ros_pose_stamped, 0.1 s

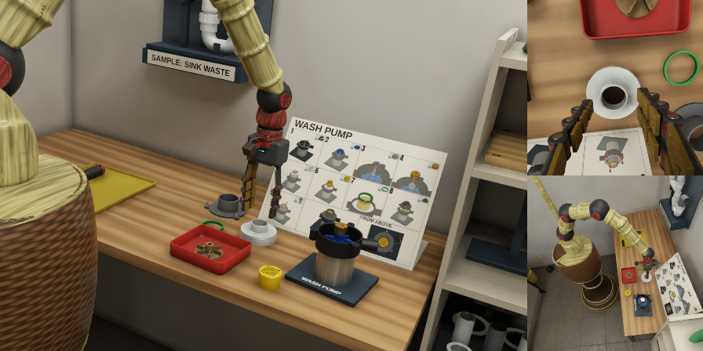R 584 -293 90, -1 0 -100, 16 99 0, 58. Base. Camera -635 -738 666, 88 32 -36, 38 -92 11
pose: {position: {x: 0.5845, y: -0.2930, z: 0.0896}, orientation: {x: -0.082, y: -0.997, z: -0.001, w: 0.003}}
gripper: {position: 0.0581}
base: {forward: 0.0000, left: 0.0000, turn_left: 0.000}

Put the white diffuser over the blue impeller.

pose: {position: {x: 0.5845, y: -0.2932, z: 0.0808}, orientation: {x: -0.083, y: -0.997, z: -0.002, w: 0.003}}
